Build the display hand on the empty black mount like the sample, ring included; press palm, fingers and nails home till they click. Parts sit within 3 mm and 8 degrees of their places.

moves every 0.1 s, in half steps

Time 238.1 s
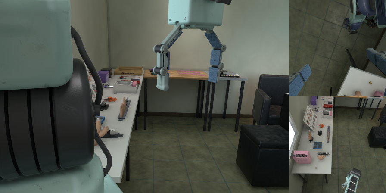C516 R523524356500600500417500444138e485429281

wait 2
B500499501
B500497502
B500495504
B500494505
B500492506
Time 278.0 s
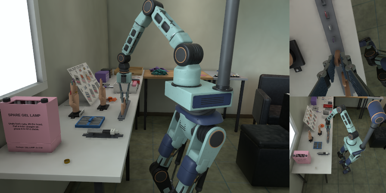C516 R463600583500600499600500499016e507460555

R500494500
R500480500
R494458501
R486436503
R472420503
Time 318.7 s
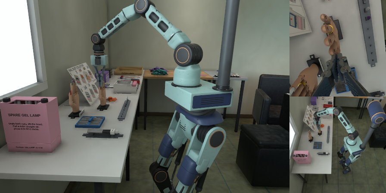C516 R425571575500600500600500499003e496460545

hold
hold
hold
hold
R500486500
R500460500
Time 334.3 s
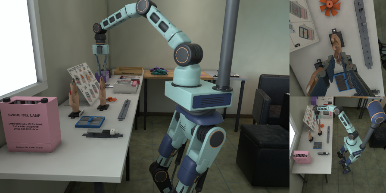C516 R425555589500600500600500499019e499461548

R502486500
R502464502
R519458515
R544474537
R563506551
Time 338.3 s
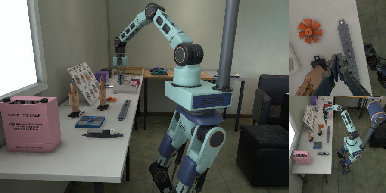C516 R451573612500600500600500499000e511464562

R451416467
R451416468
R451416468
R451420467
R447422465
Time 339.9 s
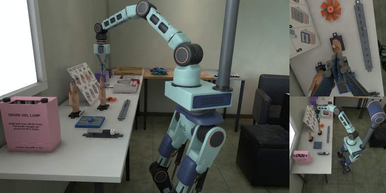C516 R425554594500600500600500499000e499463551

R498502500
R496506501
R498512500
R500514500
R500518500
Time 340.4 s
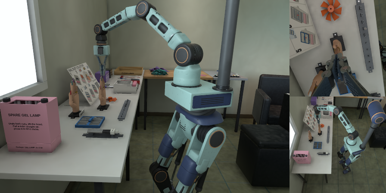C516 R425556594500600500600500499000e498464551

R500524500
R500524500
R500520500
R500510500
R500502500
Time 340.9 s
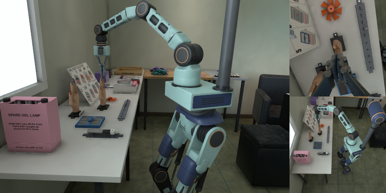C516 R425557594499600500600501499000e498464551

R500500500
hold
hold
R500500500500500500513
hold
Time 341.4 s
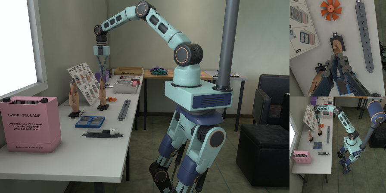C516 R425557594500600500600500499010e498464551

R500498500
hold
R502486500
R504462501
R523456506
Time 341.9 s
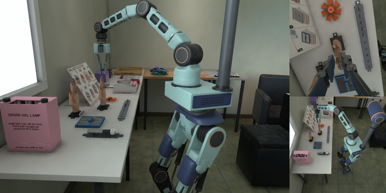C516 R426552594500600500600500499019e499463550

R557476512
R581512517
R585544519
R579568518
R572578517
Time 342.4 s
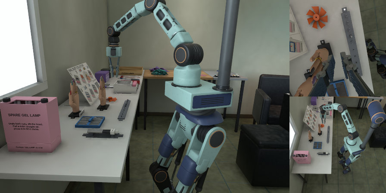C516 R446561599499600500600501499019e510455551

R566582516
R559586513
R553594510
R542596508
R532600508
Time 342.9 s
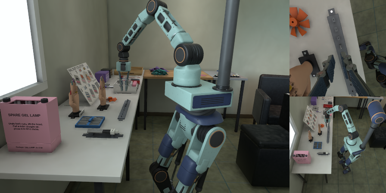C516 R460583602500600500600500499019e513459558

R520598506
R511586502
R504560499
R502534500
R500514500
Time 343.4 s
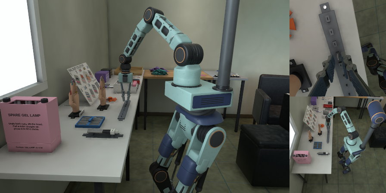C516 R463603603500600500600500499019e509469565

hold
hold
hold
R500500500500500500481
hold
hold
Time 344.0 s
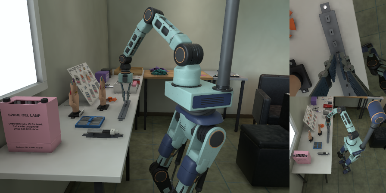C516 R463603603500600500600500499006e509470565

hold
hold
hold
hold
hold
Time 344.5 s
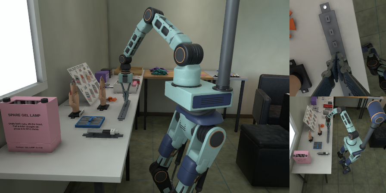C516 R463603603500600500600500499001e509470565

R500492500
R500478500
R492456500
R481436497
R469420498
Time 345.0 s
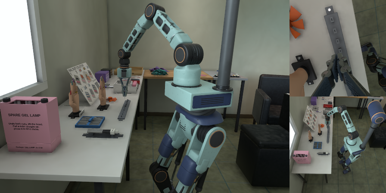C516 R460592603500600500600500499001e510465562

R459412498
R451408497
R449412497
R446414496
R446414496
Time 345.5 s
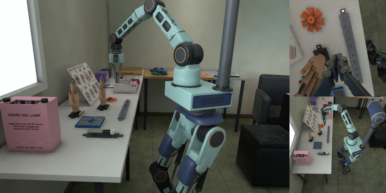C516 R446567602500600500600500499001e509458555

R444414496
R442414497
R436426496
R428444495
R434486496
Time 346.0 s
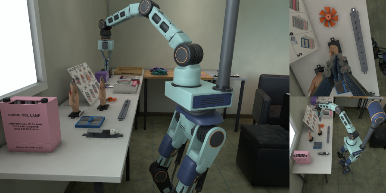C516 R431548600500600500600500499001e502461552

R459542498
R482568499
R494556501
R500532500
hold
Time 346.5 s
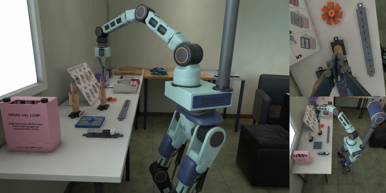C516 R425560600500600500600500499001e497468554

hold
hold
hold
R498504500
R496508501
R496512501
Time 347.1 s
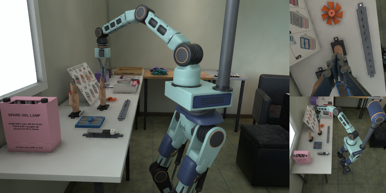C516 R425561600500600500600500499001e496469554

R498512500
R500518500
R500524500
R500522500
R500520500
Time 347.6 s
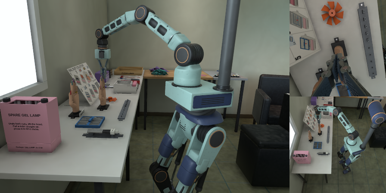C516 R425563600499600500600501499000e496469554

R500510500
R500502500
R500500500
hold
hold
R500498500500500500534
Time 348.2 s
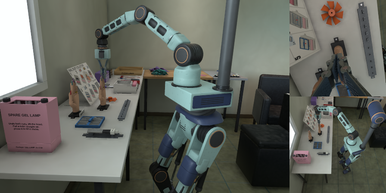C516 R425563600500600500600500499001e496469554

hold
hold
R500500500
hold
hold
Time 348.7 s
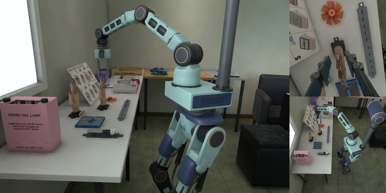C516 R425562600500600500600500499040e496469554

R500486500
R502462500
R511438492
R527422481
R547422467
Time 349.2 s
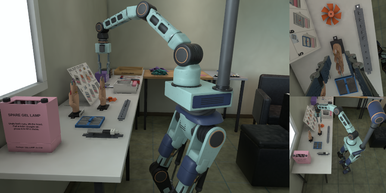C516 R428551598499600500600501499040e500462551

R567438455
R577462447
R583480444
R574498447
R554514463
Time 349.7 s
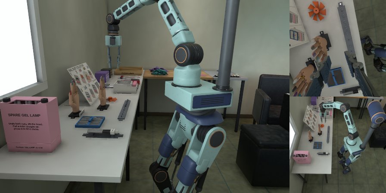C516 R446541586499600501600501499040e517443539

R531518480
R513512492
hold
R498500500
hold
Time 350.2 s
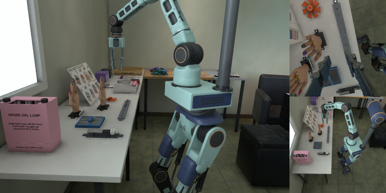C516 R452544582500600500600500499040e520441537

R500500500500498500500
hold
hold
hold
hold
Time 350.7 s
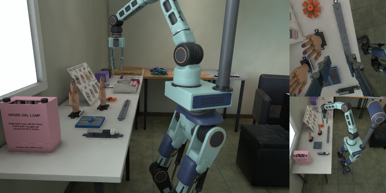C516 R452544582500600500600500500040e520441537

hold
hold
hold
hold
hold
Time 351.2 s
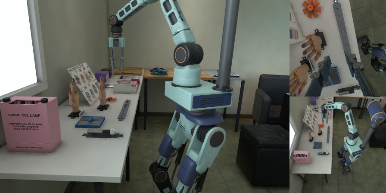C516 R452544582500600500600500500040e520441537

done
